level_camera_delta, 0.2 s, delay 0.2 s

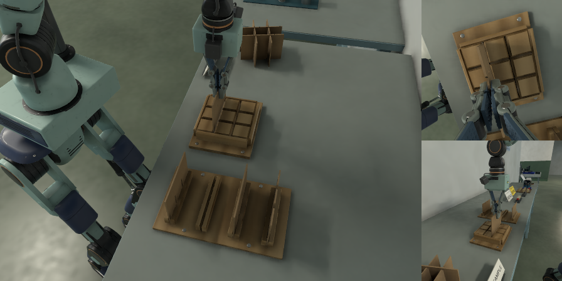R 3 570 646, 0 100 1, 97 0 -26, 2. Camera 697, -2 76 65, 100 3 0

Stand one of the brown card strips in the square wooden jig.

R500522500500500500498
